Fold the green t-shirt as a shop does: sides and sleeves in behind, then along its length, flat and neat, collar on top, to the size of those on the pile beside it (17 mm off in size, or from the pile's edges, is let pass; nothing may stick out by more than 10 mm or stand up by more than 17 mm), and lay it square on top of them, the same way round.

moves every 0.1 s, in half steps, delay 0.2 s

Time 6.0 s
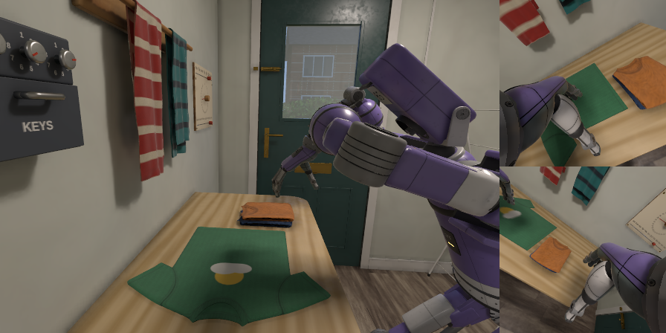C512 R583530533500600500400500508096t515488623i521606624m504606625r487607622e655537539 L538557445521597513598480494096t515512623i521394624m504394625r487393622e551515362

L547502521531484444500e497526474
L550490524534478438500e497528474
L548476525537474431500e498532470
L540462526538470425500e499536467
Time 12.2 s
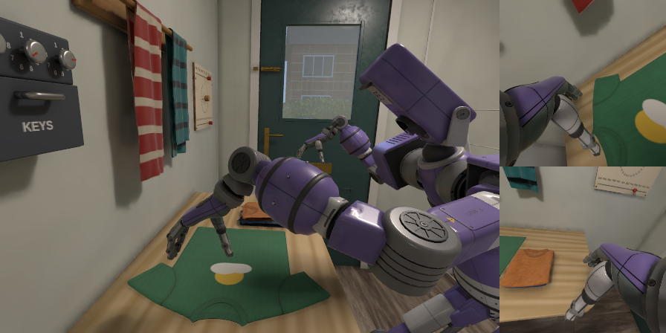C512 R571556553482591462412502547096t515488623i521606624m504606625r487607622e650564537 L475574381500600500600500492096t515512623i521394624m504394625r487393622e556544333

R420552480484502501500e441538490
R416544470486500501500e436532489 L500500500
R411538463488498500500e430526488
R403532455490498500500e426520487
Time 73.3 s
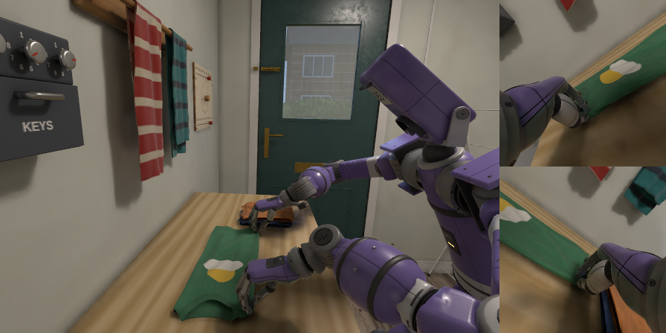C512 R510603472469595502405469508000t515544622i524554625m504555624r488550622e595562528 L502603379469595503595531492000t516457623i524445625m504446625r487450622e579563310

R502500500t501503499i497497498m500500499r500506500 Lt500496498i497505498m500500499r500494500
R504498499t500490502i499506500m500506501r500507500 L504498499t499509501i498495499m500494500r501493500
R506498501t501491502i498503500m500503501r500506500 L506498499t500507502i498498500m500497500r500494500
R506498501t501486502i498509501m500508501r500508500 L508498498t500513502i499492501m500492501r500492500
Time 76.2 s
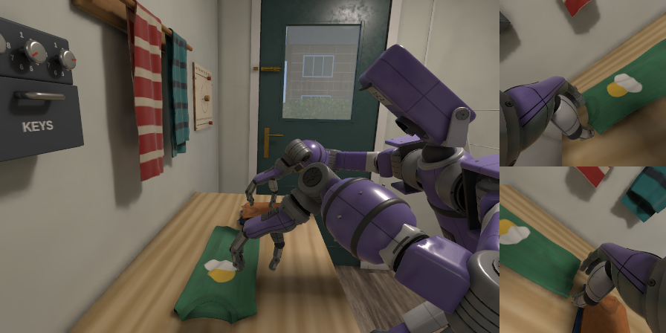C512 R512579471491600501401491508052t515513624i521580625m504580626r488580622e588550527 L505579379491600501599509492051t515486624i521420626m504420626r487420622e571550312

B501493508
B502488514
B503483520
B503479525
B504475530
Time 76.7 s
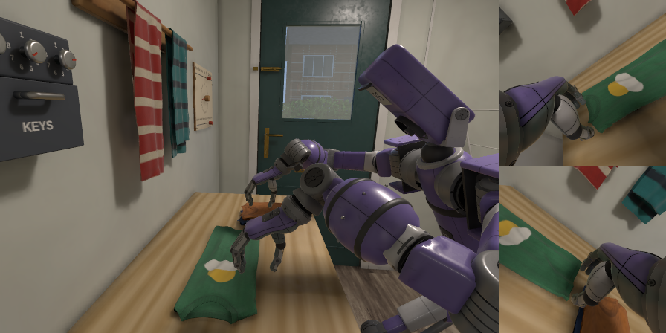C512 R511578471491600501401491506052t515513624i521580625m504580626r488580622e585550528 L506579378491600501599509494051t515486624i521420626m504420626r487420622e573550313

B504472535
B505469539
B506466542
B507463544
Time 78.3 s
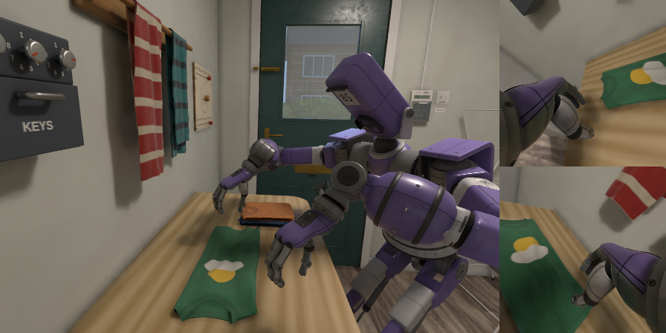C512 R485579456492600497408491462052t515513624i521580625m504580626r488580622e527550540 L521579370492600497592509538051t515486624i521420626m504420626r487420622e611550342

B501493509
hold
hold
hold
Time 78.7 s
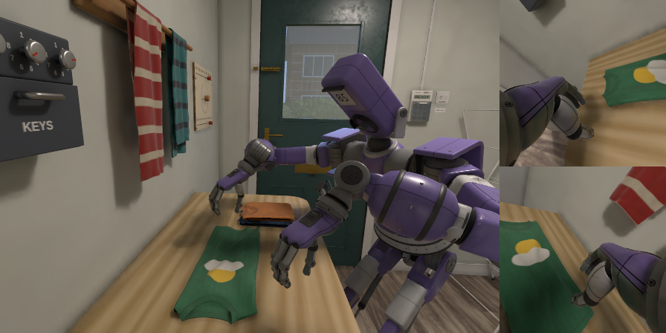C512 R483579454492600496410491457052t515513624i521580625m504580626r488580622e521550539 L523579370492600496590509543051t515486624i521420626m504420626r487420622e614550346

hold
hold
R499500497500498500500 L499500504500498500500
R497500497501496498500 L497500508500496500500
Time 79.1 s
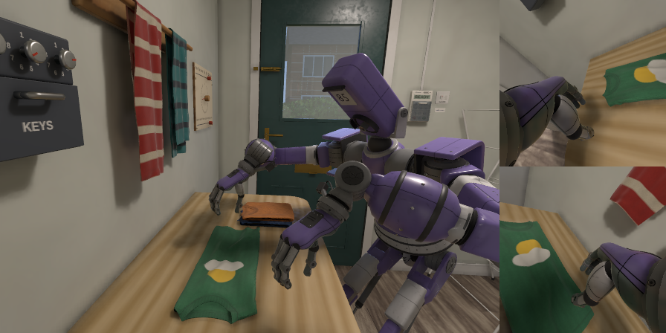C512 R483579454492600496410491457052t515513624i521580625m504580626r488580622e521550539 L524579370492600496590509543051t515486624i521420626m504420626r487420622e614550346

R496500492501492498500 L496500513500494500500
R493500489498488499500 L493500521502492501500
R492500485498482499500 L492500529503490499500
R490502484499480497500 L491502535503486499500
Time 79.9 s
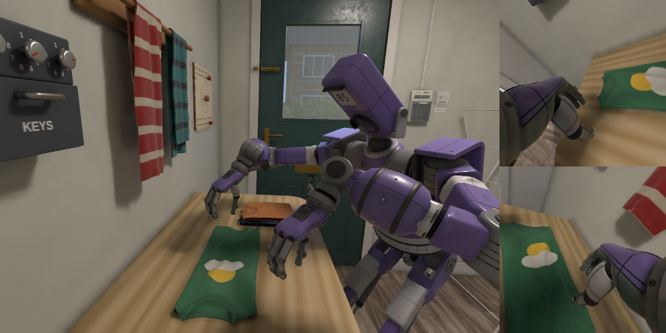C512 R480579449495600494420493440052t515513624i521580625m504580626r488580622e520550538 L521579379492600497583508555051t515486624i521420626m504420626r487419622e605551349

R484508473499468497500 L482508553504478499500e440504535
R484510472499468497500 L482512555504476499500e439502539
R484512472501466498500 L481512557504476501500e437498544
R484514473501466498500 L480514559502476501500e442488542
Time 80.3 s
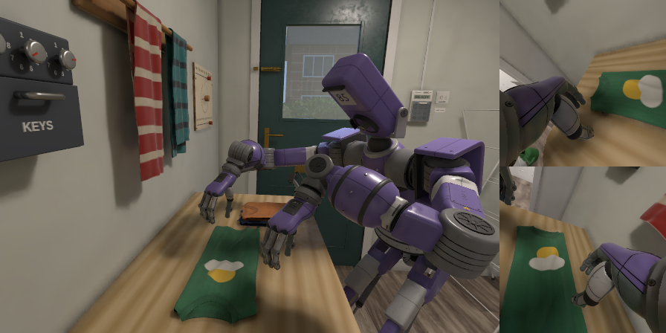C512 R477580443498600493436494424052t515513624i521580625m504580626r488580622e519551534 L517580390493600499573506568051t515486624i521420626m504420626r487419622e593553355

R484514473501466498500 L481514557502476501500e444474542
R485518474501468498500t500503500i500497500m500497500r500497500 L482516555504476501500t500497500i500503500m500503500r500503500e448468542
R489518475501468498500t501506500m500498500 L483518551504476501500t501494500m500502500e451472545
R490518478501470498500t500502500i500498500m500498500r500498500 L482518547504476501500t500498500m500502500e455480548
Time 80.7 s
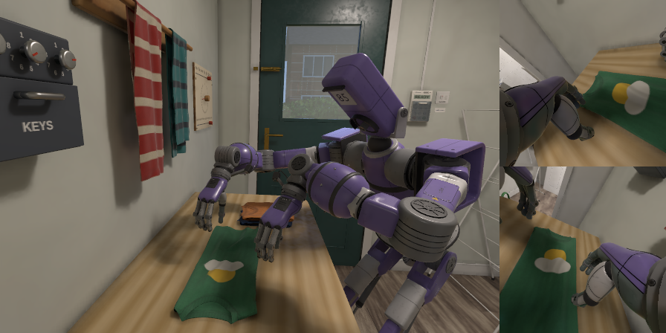C512 R474584437502600494457495410052t515513624i521580625m504580626r488580622e517552527 L513584403492600500560505580051t515486624i521420626m504420626r487420622e581551364

R490518480500472500500 L482518547504478501500e459482547
R491520482502474501500t500499500 L484520543502480501500t500501500e464484545
R492520485502476501500 L483520539502480501500e469484542
R494522485502480501500 L485520533502482501500e471484543
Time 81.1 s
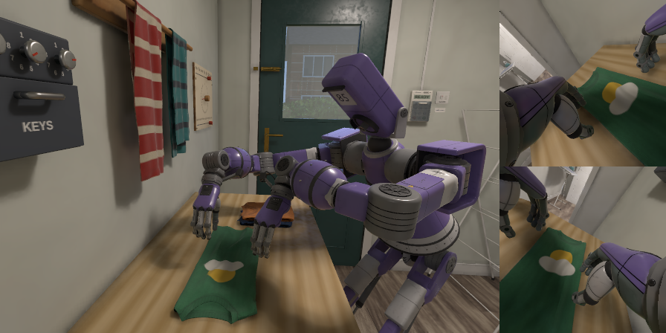C512 R472588433504600495477496403046t515516624i521577625m504578626r488578622e516554519 L509588413491600501545503589046t515483624i521423626m504422626r487422622e571546374

R496524488502482501500 L485522531501484503500e477486537
R497526491502482501500 L489524528501484503500e480488535
R496524492500484500500 L490524524502486501500e483488532
R498524493500488500500 L491524520502488501500e487488527
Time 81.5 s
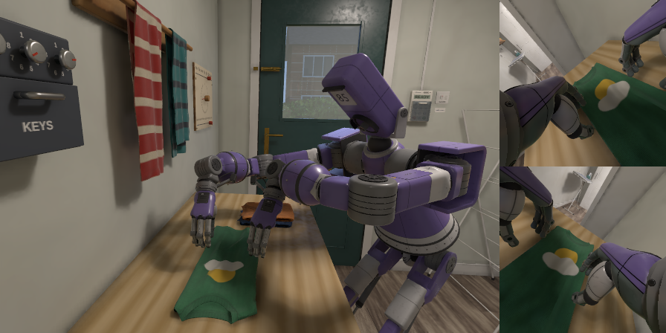C512 R471592430505600497492497400046t515516624i521577625m504578626r488578622e515555511 L506592420490600500533503594046t515483624i521423626m504422626r487422622e565543383

R498522493502490501500 L492522516502490501500e487492525
R499520496502492501500 L493518515502492501500e491494520
R499516497500494500500 L494516511500494500500e491496520
R499512497500496500500 L495512509500496500500e492496516
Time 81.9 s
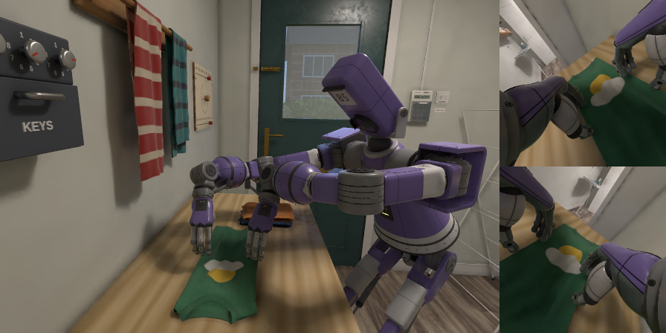C512 R471597428505600498501498400046t515516624i521577625m504578626r488578622e516556506 L504597424490599501525502597046t515483624i521423626m504422626r487422622e562540389

R501510498 L496508505e497498508
R501504498500498500500 L499504502500498500500
L500502500
R500502500
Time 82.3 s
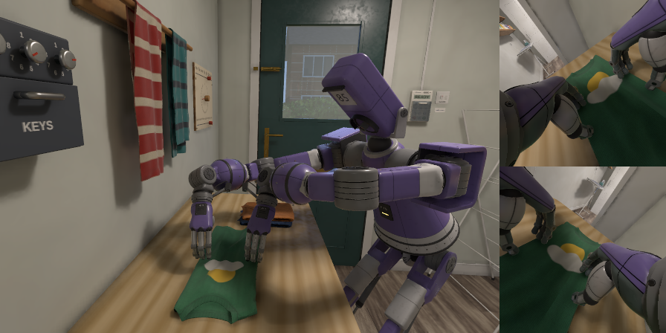C512 R470599428505600498504498400046t515516624i521577625m504578626r488578622e516557504 L503599425490599500522502598046t515483624i521423626m504422626r487422622e560540392

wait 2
L500502500
R500502500
R500506500 L500506500
R500510500 L500508500
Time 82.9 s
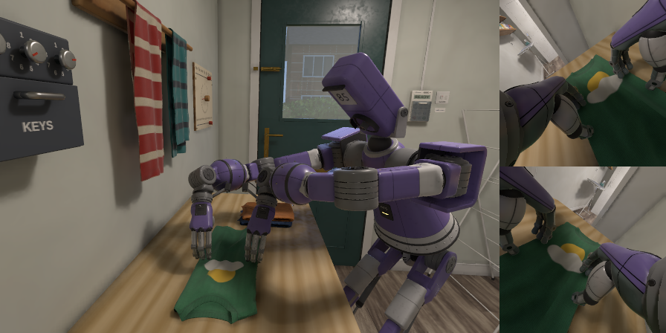C512 R471600428505600498504498400046t515516624i521577625m504578626r488578622e516557504 L503600425490599500521502598046t515483624i521423626m504422626r487422622e560540393

R500510500 L500510500
R500510500 L500510500
R500512500 L500512500
R500512500 L500512500
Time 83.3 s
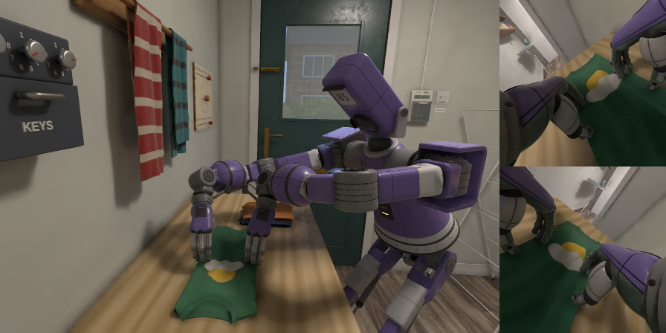C512 R471601428505600498504498400046t515516624i521577625m504578626r488578622e516557504 L504601425490599500521502598046t515483624i521423626m504422626r487422622e560541393

R500512500 L500512500
R500510500 L500510500
R500508500 L500508500
hold
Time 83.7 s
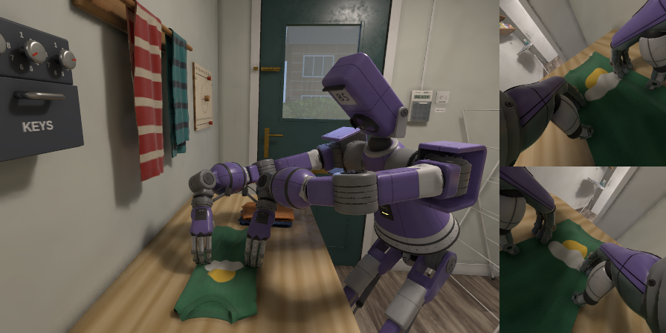C512 R470604428505600498504498400046t515516624i521577625m504578626r488578622e516559503 L503604425490599500522502598046t515483624i521423626m504422626r487422622e560542393

Lm501500500
R500502500 L500502500
Lt500501500
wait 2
Rm500500499
hold
Lm499500499
R500504500498500499500r499500499 L499504502497500501500
Rm500500501 Lm499500500
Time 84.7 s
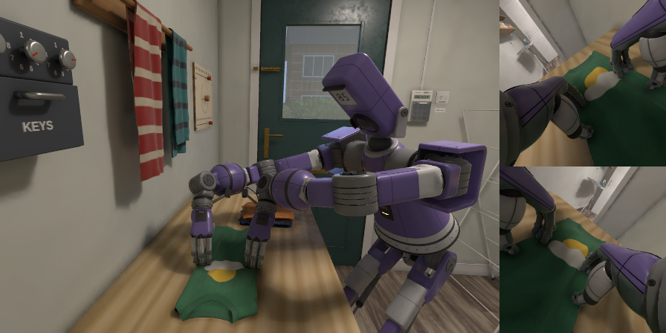C512 R471605428505600498504498400046t515516624i521577625m504578625r488578622e517559503 L504605425490599500521502598046t515484624i521423626m505423625r487422622e560543393

R499504502498500499500
Rt500502500i500498500m500498500r500498500 Lt500499500i500502499m500502500r500502500
Rt500505500i500497500m500499500r501494501 Lt500495500i500504499m500501500r500506500
Rt501513498i500493499m500497499 Lt501489499i500507499m500502500
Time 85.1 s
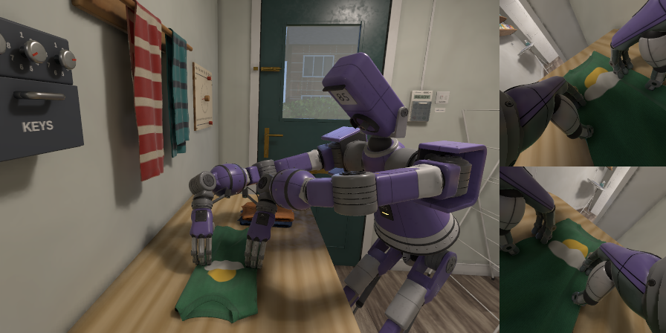C512 R471605428506600497504497400046t515516624i521577625m504578625r487578621e517559504 L504605426489599499521503598045t515483624i521423626m504423625r487422622e560543393

Rt501519496i500490498m500495499 Lt501485498i500508499m500503500r500504500
Rt501518496i500490498m500494499r500497500 Lt501485497i500509499m501505500r500503500
Rt501510498m500495499r500496500 Lm500505500r500504500
Rt500502500i500497500m500496500r500495500 Lt500497500m500504500r500505500
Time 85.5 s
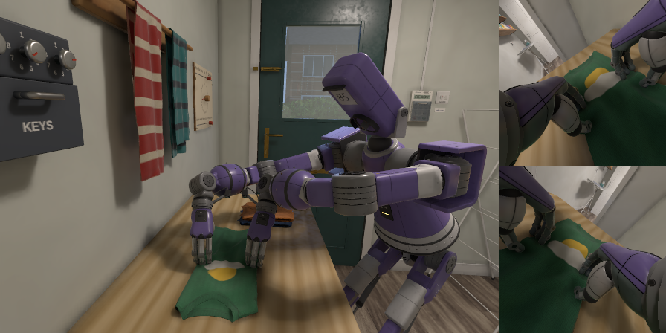C512 R471605428506600497504497400025t516531622i521569624m504573624r488572622e517559504 L504605426489599499521503598028t516472623i521431624m504426625r487428622e560543394

Rt500497502i500499501r500496500 Lt500502501r500505500
Rt499496502i500500501r500496500 Lt499504501m500502500r500504500
Rm500499501r500497500 Lt499504501i500500501r500503500
Rt500499500i500499500m500498500r500497500 Lt500502501
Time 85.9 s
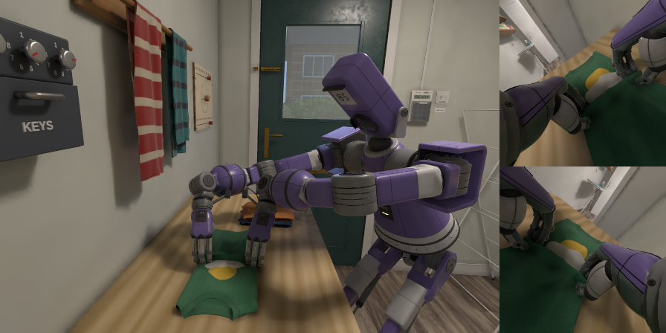C512 R471605428506600497504497400017t516535622i521565624m504569624r488566622e517560504 L503605425489599499521503598019t516467622i521436624m504430625r487434622e560543394

Rt500499500 Lt500496500i500503500m500503500
Rt500501500i500498500m500497500r500498500 Lt501490497i500506498m500505499r500501500
Rt500507499i500495499m500496500 Lt501485495i500509497m500506498r500502500
Rt501511497i500493498m500495499 Lt501490497i500506499m500505499r500503500
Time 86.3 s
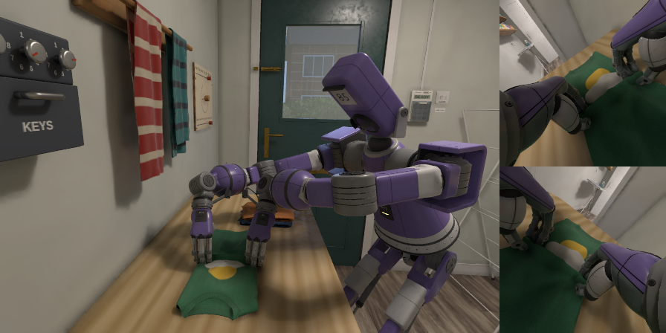C512 R471605428506600497504497400017t516534622i521564624m504568624r488563622e517560504 L503605426489599499521503598017t516467623i521438624m504432625r487436622e560543394

Rr500498500 Lt500496499i500503500m500502500
Rt500503500i500497500 Lt500499501
Rt499498501i500500501m500499500r500498500 Lt500502501i500501500m500501501r500502500
Rt499496502m500500501 Lt499503501
Rt499496501m500499501r500498500 Lt499504501r500502500
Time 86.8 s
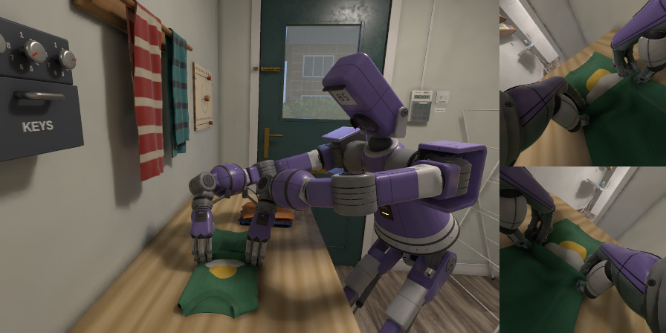C512 R471605428506600497504497400007t516540622i521560624m504563624r488561622e517560504 L503605426489599499521503598007t516461622i521441624m504436624r487440622e560543394

Rt499496501i500501500 Lt499504501i500499500
Rr500498500 Li500499501
Rt500497501i500501501 Lt500503501i500498501m500499500
Ri500501501 Lt500503501
Rt500497501
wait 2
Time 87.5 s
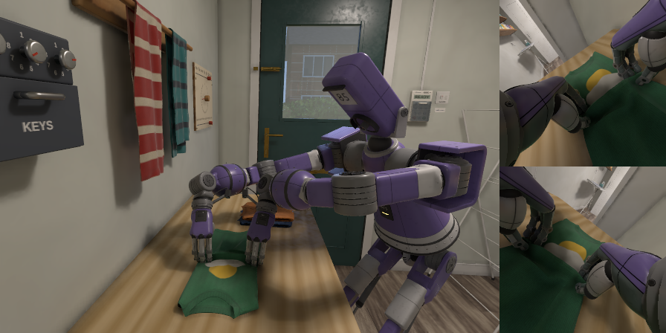C512 R471605428506600497504497400013t516534624i521561625m504563625r488558622e517560504 L503605426489599499521503598014t515467623i521440625m504436625r487442622e560543394

Lt500502501
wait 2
Lt499500500r500501500
Ri500501500r500501500 Lt500497499i500502499m500501500
Rt499500501i500499500m500498500r500503500 Lt500495499i500503499m500502500
Rt500502500i500498500m500499500r500499500 Lt501488496i500507498m500504499
Rt501511497i500493498m500497499 Lt502480492i499511496m500506498
Rt502519493i499489496m500494498r500497500 Lt502480492i499511496m500507498
Rt502519493i499489496m500493498 Lt502481492i499512496r500501500
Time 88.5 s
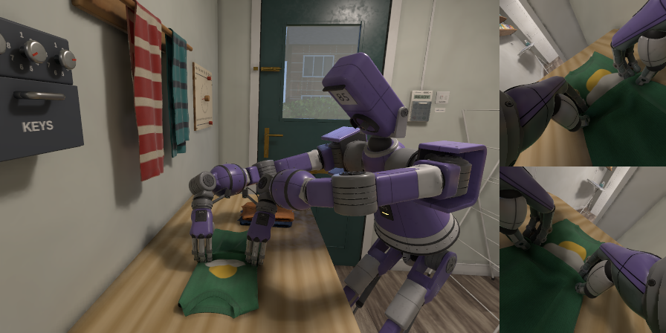C512 R471605428506600497504497400011t516535624i521559625m504562625r488558622e517559504 L503605426489599499521503598006t516461622i521443624m504438624r487443622e560543394

Rt502521491i499487495m500493498 Lt503480491i500513495m501506498
Rt502522490i500486495r500499500 Lt503479490i500515494m501506498r500502500
Rt503522489i500485494m500493497r500498500
Rt503522489i500484494m500492497 Li499516494m500506498r500502500
Lt502478490
Rm501492497r500499500 Lm500506498
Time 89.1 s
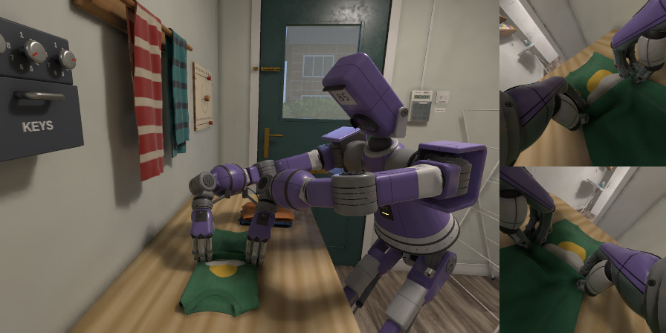C512 R471605428506600497504497400002t516542622i521558625m504559625r488555622e517560504 L504605426489599499521503598002t516459622i522442625m504441624r487445622e560543394

Rt502522490r500499500 Li498516494m500507498r500501500
Ri497483493 Lt502477489
Rr500499500 Li498517493r500501500
R500502500m500491496 Lt502476489m501507497r500502500
R498500499t503523489i500482493r500499500 L500500500i497517493
R498496499 L498496499
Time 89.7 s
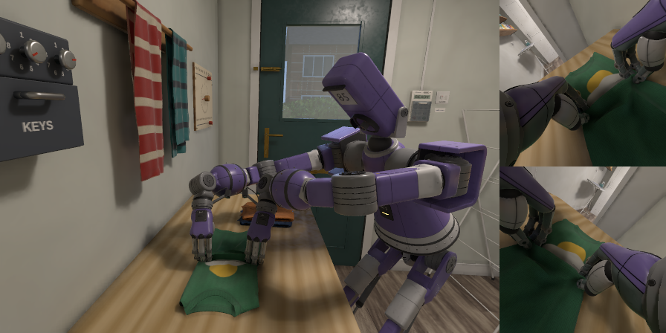C512 R471605428506600497504497400001t515542622i520558625m504559625r488553622e517560504 L503605426489599499521503598001t516459622i523443625m504442625r487447622e560543394

R500492500 L498492499m500508497
R501486498r500499500 L500488500i499518493
R500484500 L500484500
R500482500498500499500 L500482500498500499500t503475489
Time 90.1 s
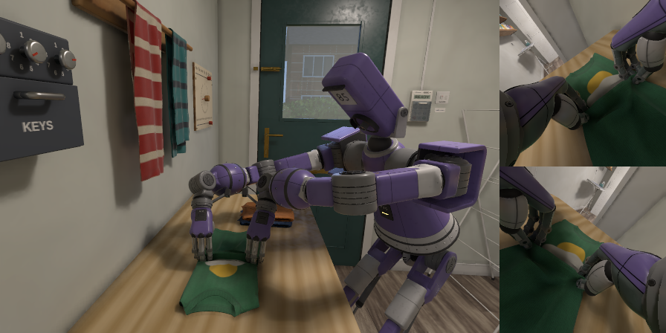C512 R471604428506600497504497400001t516542622i522558626m504559625r488553622e517559504 L503604425489599499521503598001t515459623i521443625m504443625r487448622e560543393

R500482500 L501482498t502475488i497518492r500501500
R501478498 L500480500
R501478498 L498478499t502474488m500508496
R500478500 L498480499499502502500e501480498
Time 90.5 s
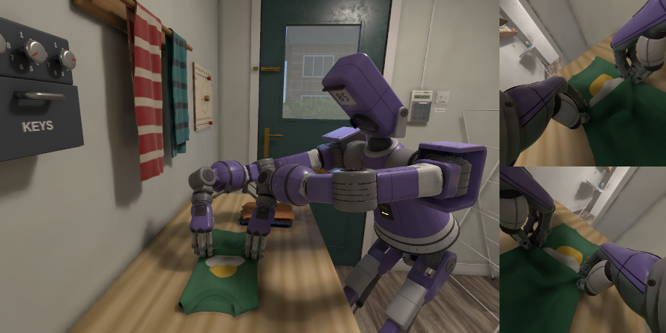C512 R470600428506600496504496400001t516542622i522558626m504559625r488552622e516558504 L503600425489599498521504598001t516459623i523444626m504443625r487449622e560541393

R500480500497500501500 L500482500
R502482501 L500482500i497519492r500501500
R502484501 L500482500m501509496
R501486498 L500486500498500499500
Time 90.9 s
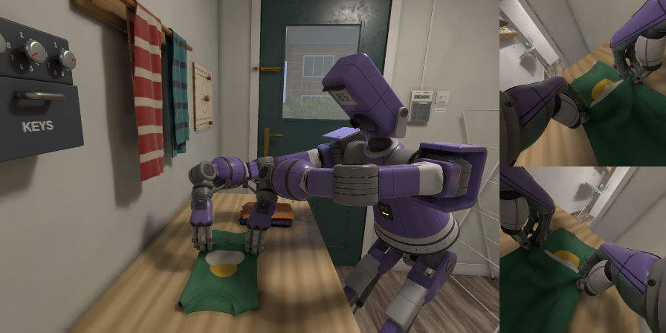C512 R471596428505600495504495400001t516542622i522558626m504559625r488552622e516556505 L503596425488599498522505597000t516459623i522443626m504443625r487449622e560538393

R501490498 L500490500e498484506
R500492500 L500492500e498480506
R499494502500502500500e497492503 Li500520491e501480503
L500498500
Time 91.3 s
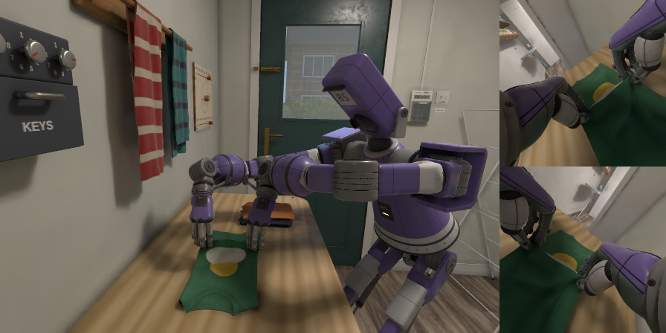C512 R471593428505600495504495400001t516542622i522558626m504559625r488552622e515555505 L503593425489599497522506597000t515458623i520443626m504443625r487450622e560535393

Lt503474487
R500502500 Li495519492
hold
hold
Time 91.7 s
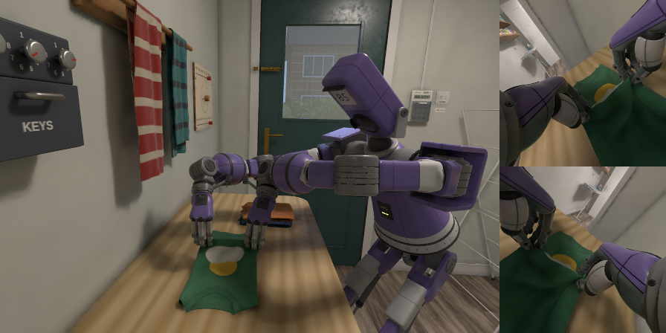C512 R471592428505600495503495400001t516542622i522558626m504559625r488552622e515554506 L503592425489599497522505597000t517459624i525444626m504443625r487450622e560533394

hold
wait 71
L500498500
R500498500
L500496500
